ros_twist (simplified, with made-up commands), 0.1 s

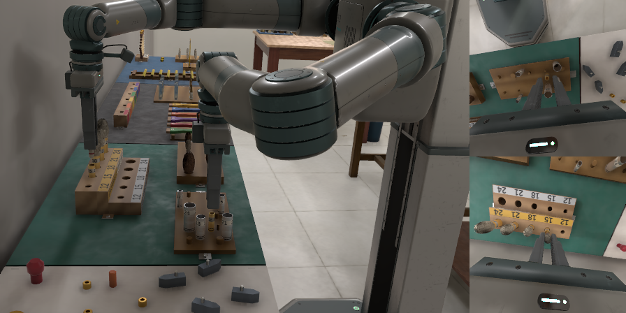R 701 60 140, 0 0 -100, -1 100 0, 16. L 432 229 84, 0 -1 -100, 0 100 -1, 27. Base. Camera 489 1169 522, -10 -93 -34, -100 8 5

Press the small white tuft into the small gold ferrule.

right_twist: {linear: {x: 0.000, y: 0.000, z: 0.000}, angular: {x: 0.00, y: 0.00, z: 0.00}}
right_gripper: {position: 0.000}
left_twist: {linear: {x: 0.000, y: 0.000, z: 0.000}, angular: {x: 0.00, y: 0.00, z: 0.00}}
left_gripper: {position: 0.027}
cmd_vel: {linear: {x: 0.000, y: 0.000}, angular: {z: 0.00}}
